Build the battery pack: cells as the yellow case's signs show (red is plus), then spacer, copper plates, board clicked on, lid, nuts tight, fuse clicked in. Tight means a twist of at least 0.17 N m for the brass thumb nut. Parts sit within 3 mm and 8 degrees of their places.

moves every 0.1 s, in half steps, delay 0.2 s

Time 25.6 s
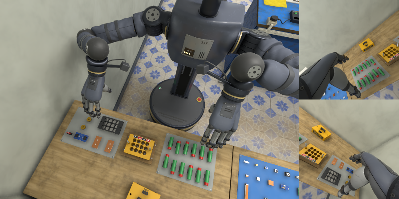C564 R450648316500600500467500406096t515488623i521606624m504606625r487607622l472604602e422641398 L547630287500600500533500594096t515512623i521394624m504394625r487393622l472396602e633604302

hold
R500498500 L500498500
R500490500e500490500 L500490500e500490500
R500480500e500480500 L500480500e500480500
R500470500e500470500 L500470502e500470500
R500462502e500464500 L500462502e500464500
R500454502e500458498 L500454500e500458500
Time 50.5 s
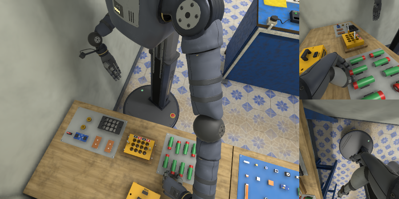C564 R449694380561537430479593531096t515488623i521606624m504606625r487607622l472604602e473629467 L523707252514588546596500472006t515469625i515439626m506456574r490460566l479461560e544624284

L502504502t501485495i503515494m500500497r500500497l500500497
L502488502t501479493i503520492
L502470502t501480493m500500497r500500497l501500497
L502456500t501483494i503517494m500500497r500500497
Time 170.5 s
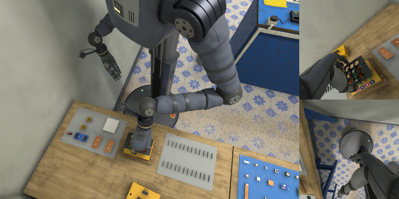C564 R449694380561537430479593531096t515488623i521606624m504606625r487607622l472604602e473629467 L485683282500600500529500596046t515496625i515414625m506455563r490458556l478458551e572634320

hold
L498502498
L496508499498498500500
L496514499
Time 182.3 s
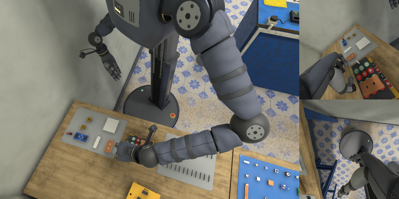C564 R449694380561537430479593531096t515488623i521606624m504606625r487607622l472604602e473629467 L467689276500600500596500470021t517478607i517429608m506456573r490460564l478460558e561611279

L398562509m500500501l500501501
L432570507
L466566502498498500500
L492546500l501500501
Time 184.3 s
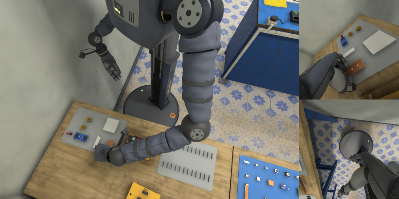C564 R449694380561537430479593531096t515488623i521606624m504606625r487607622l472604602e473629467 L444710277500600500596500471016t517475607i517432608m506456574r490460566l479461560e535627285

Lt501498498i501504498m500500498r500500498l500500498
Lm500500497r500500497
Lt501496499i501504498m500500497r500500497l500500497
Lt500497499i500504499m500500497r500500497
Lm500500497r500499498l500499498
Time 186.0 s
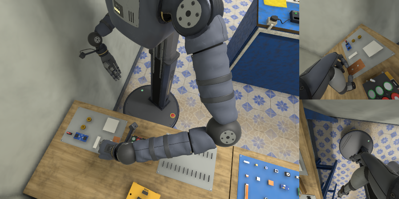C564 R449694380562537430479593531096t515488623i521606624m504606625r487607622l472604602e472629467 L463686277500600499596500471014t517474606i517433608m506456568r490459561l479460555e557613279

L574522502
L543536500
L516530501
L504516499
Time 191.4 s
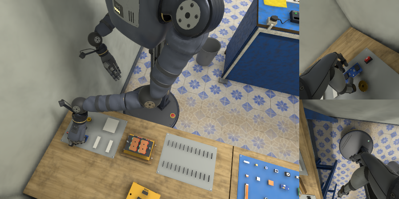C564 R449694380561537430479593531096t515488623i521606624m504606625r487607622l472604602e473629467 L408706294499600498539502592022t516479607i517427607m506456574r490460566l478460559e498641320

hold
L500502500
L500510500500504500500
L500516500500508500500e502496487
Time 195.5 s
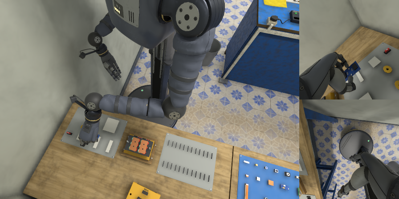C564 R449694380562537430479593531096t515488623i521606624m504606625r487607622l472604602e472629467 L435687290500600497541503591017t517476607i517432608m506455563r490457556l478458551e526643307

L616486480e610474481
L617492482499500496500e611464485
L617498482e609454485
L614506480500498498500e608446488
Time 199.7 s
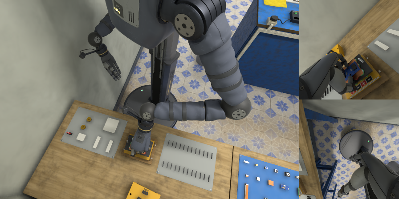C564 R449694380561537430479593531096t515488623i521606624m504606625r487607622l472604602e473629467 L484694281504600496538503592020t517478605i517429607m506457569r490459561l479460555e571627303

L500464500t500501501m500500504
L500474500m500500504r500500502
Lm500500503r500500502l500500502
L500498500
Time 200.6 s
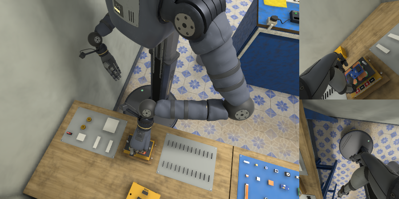C564 R449694380561537430479593531096t515488623i521606624m504606625r487607622l472604602e473629467 L484688281504600495538503592024t517480607i516425610m506457575r490459565l478460559e572625302

Lt500528512i505475509m498448543
Lt500522503i506487502m499446524
Lt498511499i505494499m503466506l501501501
Lt498504499m502485500
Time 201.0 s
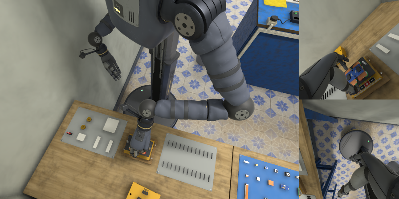C564 R449694380561537430479593531096t515488623i521606624m504606625r487607622l472604602e473629467 L484688281504600495538503592095t517510623i522398625m504402626r490460566l478460559e572625302

hold
hold
hold
L502480491t500487502i500508501m500507500e503486483
L503460475t500483502i500512501m500512500
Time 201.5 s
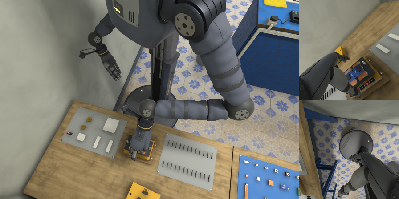C564 R449694380561537430479593531096t515488623i521606624m504606625r487607622l472604602e473629467 L484688281504600495538503592096t515512623i524395624m506394626r490460566l479461560e572625302

L504462438502500502500t500485501i500510500m500511500
L509476407t500490500i500506499m500511500
L511486386503502504500t500490500i500508499m500512500
L512494382503502504500t500488500i500510500m500512500
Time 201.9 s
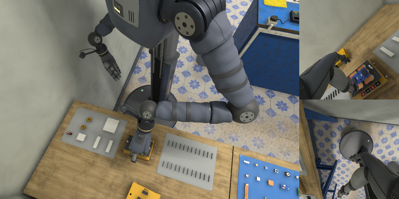C564 R449694380561537430479593531096t515488623i521606624m504606625r487607622l472604602e473629467 L486681270503600496538502592071t515494625i524408626m506408626r490460566l479461560e574618295

L512498382502500502500t500489500i500510500m500512500
L510500382502500502500t500491500i500511500m500512500
L510506384503500504500t500491500i500511500m500512500
L511514390t500498500i500511500m500506500
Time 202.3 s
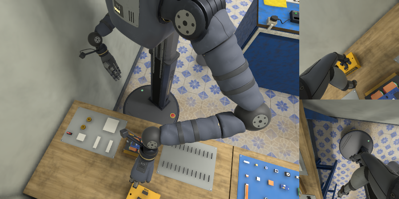C564 R449694380561537430479593531096t515488623i521606624m504606625r487607622l472604602e473629467 L487680248502600499539501592046t515482625i524419626m506422626r490460566l479461560e573612288

L509526417500500502500t500496500i500506500m500504500
L504534448t500497499i500502499m500503499l500500499
L502526477t500489497i499504498m500506498r500500498l500499498
L501514496500500500500t500499500i500501500m501500500r499500500l500499500
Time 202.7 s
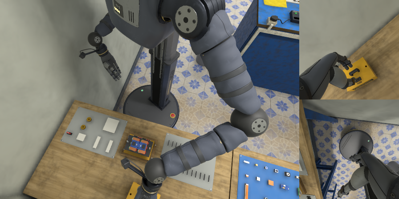C564 R449694380561537430479593531096t515488623i521606624m504606625r487607622l472604602e473629467 L489685226500600500539500592029t515475625i524431625m506432625r490460566l479461560e568613285

Ll500500501
Lm500498501r500500501
hold
hold
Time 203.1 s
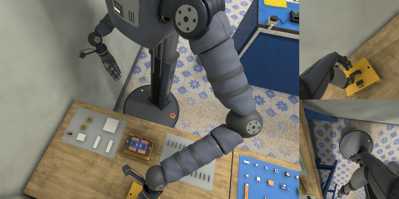C564 R449694380561537430479593531096t515488623i521606624m504606625r487607622l472604602e473629467 L489687226500600500539500592026t515473624i524432625m507432625r490460566l479461560e567614285

L500514500t500495500i500504500m500504500
L498528500t500494500i500505500m500505500
L498528502t500494500i500505500m500505500
L500518500t500495500i500505500m500505500e496504499
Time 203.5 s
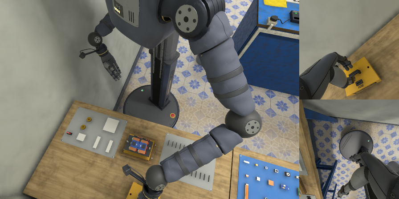C564 R449694380561537430479593531096t515488623i521606624m504606625r487607622l472604602e473629467 L489690226500600500539500592020t515470625i524435625m506435625r490460566l479461560e566615286

L502510500t500495500i500505500m500505500
Lt500495500i500506500m500505500
Lt500499500i500506500m500506500
Lt500495498i499502499m500503499
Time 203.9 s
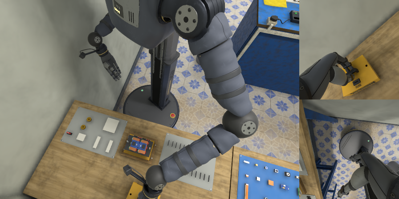C564 R449694380561537430479593531096t515488623i521606624m504606625r487607622l472604602e473629467 L489693226500600500539500592010t515465625i524441626m506441626r490460566l479461560e565616285

Lt501485495i499505498m500505497r500500498l500500498
L498498500t502477491i498507496m499507495r500500497l501500497
L498482500t502477491i498510496m499509495r500500497
L499460504i498511496m499511495r500500497l501499497
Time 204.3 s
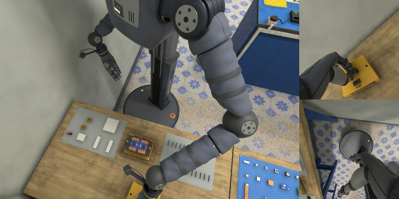C564 R449694380561537430479593531096t515488623i521606624m504606625r487607622l472604602e473629467 L489693226500600500539500592007t515464624i524442626m506442625r490460565l479461558e565616285

L499434518500498500500r500500497
L498418541500496500500r500500497l500500498
L494420566500494500500r500500497l500500498
L492432587500494500500
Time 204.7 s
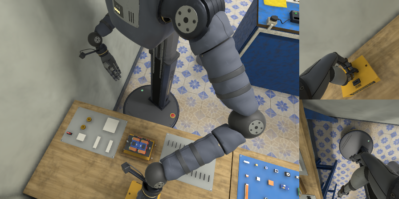C564 R449694380561537430479593531096t515488623i521606624m504606625r487607622l472604602e473629467 L489680230500600500538500592007t515463624i524442626m506442625r490460561l479460555e570610284

L491446600500496500500r500499497l500499498
L490456606500496500500
L489466610502494500500e506504509
L489476614502494500500r500499499l500499498
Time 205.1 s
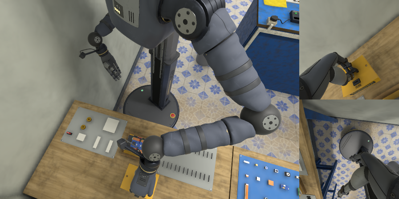C564 R449694380562537430479593531096t515488623i521606624m504606625r487607622l472604602e473629467 L487668250500600499535501594007t515463624i524442626m506442625r490459558l479459553e575607286

L489486614502494500500
L490494610
L491506589500496500500r499499499
L494516562
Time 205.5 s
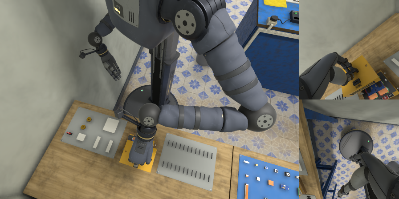C564 R449694380561537430479593531096t515488623i521606624m504606625r487607622l472604602e473629467 L485664276499600500531500595007t515463624i524442626m506442625r490459557l478458551e574613290

L496518531502498500500
L498510509
L500504500
L500502500
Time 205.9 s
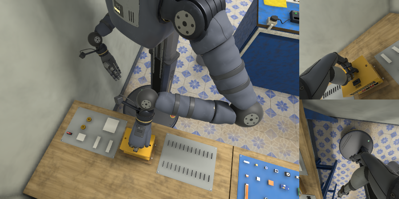C564 R449694380561537430479593531096t515488623i521606624m504606625r487607622l472604602e473629467 L484667282500600500529500596007t515463624i524442626m506442625r490458556l478458551e573619294

hold
hold
L500504500496502501500
L500512502493504503500
L500524502
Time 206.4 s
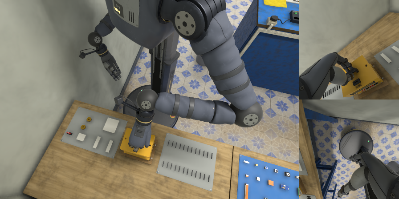C564 R449694380561537430479593531096t515488623i521606624m504606625r487607622l472604602e473629467 L484668282499600500529500596007t515463624i524442626m506442625r490458556l478458551e573619295

L500532502
L500538500
L500540500
L500534500e497506505
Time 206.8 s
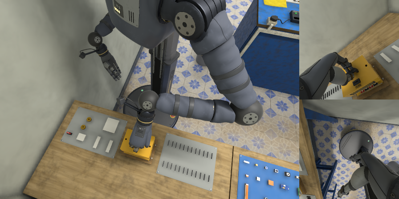C564 R449694380561537430479593531096t515488623i521606624m504606625r487607622l472604602e473629467 L484673282498600497531503595007t515463624i524442626m506442625r490458556l478458551e574620297

L500526502e496504501
L500518500
L498514500
L500512500
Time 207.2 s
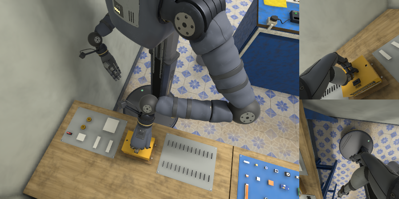C564 R449694380561537430479593531096t515488623i521606624m504606625r487607622l472604602e473629467 L484680282498600497531503595007t515463624i524442626m506442625r490458556l478458551e573621298

L500510500
L500508500
L500506500
L500504500
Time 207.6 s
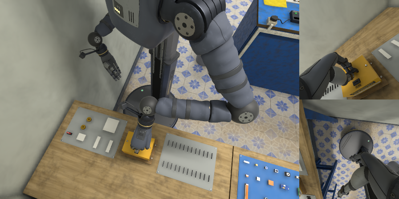C564 R449694380561537430479593531096t515488623i521606624m504606625r487607622l472604602e473629467 L484683282498600497531503595007t515463624i524442626m506442625r490458556l478458551e573622299

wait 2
Lt501484495i498509497m500508496r500499500
L500500500t500495499i499503499m500503499
Lt500501500i500499500m500499500r500501500
Lt500502500i500498500m500498500r500501500
Lt500503500i500497500m500497500
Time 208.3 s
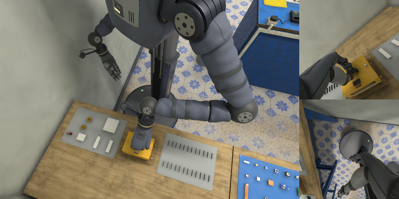C564 R449694380561537430479593531096t515488623i521606624m504606625r487607622l472604602e473629467 L484684282498600497531503595008t515465625i523441626m506442626r490457556l478458551e573622299

Lt500504500i500496500m500496500
Lt500511500i500489500m500489500r500500503l500501503
Lt500510500m500490500r500501503
Lr500501507l501502506
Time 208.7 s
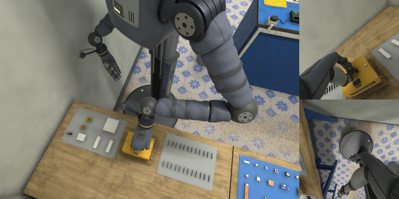C564 R449694380561537430479593531096t515488623i521606624m504606625r487607622l472604602e473629467 L484684282498600497531503595017t515469625i523437626m506437626r490458556l478458551e573622299

Ll500501503
Lr500500504l500500502
Lr500500502l500500502
L498496500r500500502
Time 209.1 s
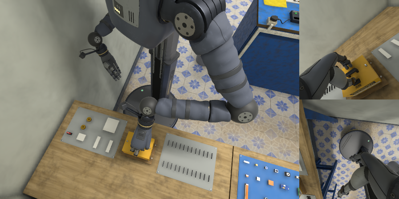C564 R449694380561537430479593531096t515488623i521606624m504606625r487607622l472604602e473629467 L484684282498600497531503595034t515477625i523428626m506428626r490460563l478460556e573622299

L493478503500502500500
L480460510r500500501l501500501
L446464529500504500500l501500501
L409478548502508498500
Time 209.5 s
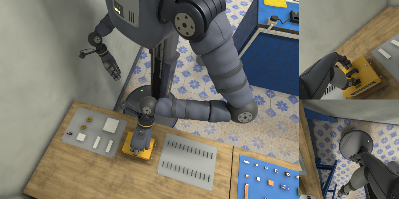C564 R449694380561537430479593531096t515488623i521606624m504606625r487607622l472604602e473629467 L483681282498600497532503595034t515478625i523428626m506428626r490460565l478461558e572623298

L389490558502510498500l500500501e392570519
L385498559500510500500e386560520
L387506558500510500500e387550526
L389512558502510500500e388542532
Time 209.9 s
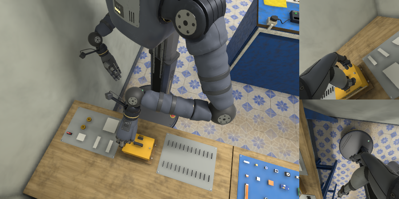C564 R449694380561537430479593531096t515488623i521606624m504606625r487607622l472604602e473629467 L464677292499600498537502593034t515478625i523428626m506428626r490460566l479461559e551636302

L391516558502510500500e390532533
L391522558502510500500e395522534
L391532558502510500500e399514536
L394542555500510500500e406506538
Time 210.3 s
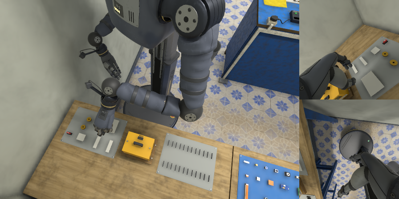C564 R449694380561537430479593531096t515488623i521606624m504606625r487607622l472604602e473629467 L441679305499600499543501590034t515478625i523428626m506428626r490460566l479461559e527644309

L406558551500510500500e418502540
L420572542502510500500e432498537
L448576526502508502500e457498529
L476570513502506502500e481500518
